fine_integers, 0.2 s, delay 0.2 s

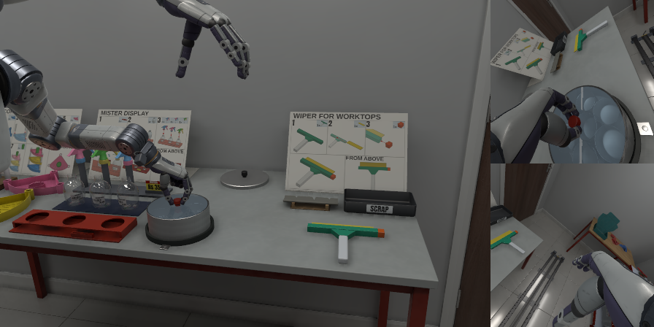R 582 113 508, 0 0 -100, 100 0 0, 96, tips 15 -12 123, 21 106 124, 4 106 125, -13 107 122, -28 104 102. L 354 438 97, -1 3 -100, -90 -43 -1, 16, tips 15 -32 125, 23 -62 125, 6 -63 125, -10 -42 56, -22 -42 51. Base. Camera 788 -594 583, -20 92 -33, 98 20 -4
58178,11289,50762,22213,22214,-4,9600,1492,-1201,12307,2112,10563,12425,394,10632,12533,-1256,10666,12163,-2816,10435,10224,35423,43807,9679,-26325,16710,398,1579,1525,-3192,12451,2338,-6240,12485,640,-6301,12522,-1032,-4198,5649,-2179,-4194,5119,0,0,0

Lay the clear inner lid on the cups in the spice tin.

58165,11293,50767,22210,22209,-8,9600,1492,-1200,12307,2113,10562,12425,393,10631,12533,-1256,10666,12164,-2816,10434,10224,35419,43783,7377,-26320,16710,407,90,1574,-4907,11885,2204,-5465,12227,606,-5341,12148,-1053,-4223,5633,-2141,-4197,5120,-1,0,0
